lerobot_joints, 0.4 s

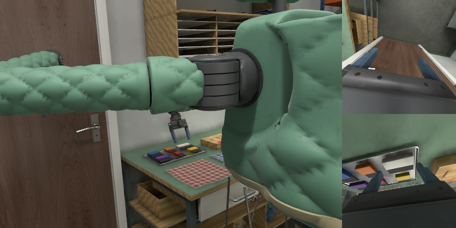R joints 77 28 -93 57 98 -98 -151, 915 -257 854, -42 0 -91, -1 -100 0, 92. L joints 92 66 -83 102 92 -98 36, 755 467 1159, 0 0 -100, 0 100 0, 110. Torso joints 737. Base. Camera -430 707 1346, 82 -54 -19, -56 -83 -6
{"right_j1.pos": 77.3, "right_j2.pos": 28.2, "right_j3.pos": -93.2, "right_j4.pos": 56.7, "right_j5.pos": 97.6, "right_j6.pos": -97.5, "right_j7.pos": -150.9, "right_grip.pos": 84, "left_j1.pos": 92.0, "left_j2.pos": 66.5, "left_j3.pos": -82.8, "left_j4.pos": 102.1, "left_j5.pos": 92.3, "left_j6.pos": -98.3, "left_j7.pos": 35.8, "left_grip.pos": 100, "t1.pos": 736.6, "forward.pos": 0.0, "left.pos": 0.0, "turn_left.pos": 0.0}

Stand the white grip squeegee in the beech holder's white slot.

{"right_j1.pos": 76.6, "right_j2.pos": 27.6, "right_j3.pos": -93.2, "right_j4.pos": 55.7, "right_j5.pos": 97.3, "right_j6.pos": -97.1, "right_j7.pos": -151.4, "right_grip.pos": 84, "left_j1.pos": 91.9, "left_j2.pos": 66.5, "left_j3.pos": -82.8, "left_j4.pos": 102.1, "left_j5.pos": 92.3, "left_j6.pos": -98.3, "left_j7.pos": 35.8, "left_grip.pos": 100, "t1.pos": 736.6, "forward.pos": 0.1, "left.pos": 0.1, "turn_left.pos": 0.0}
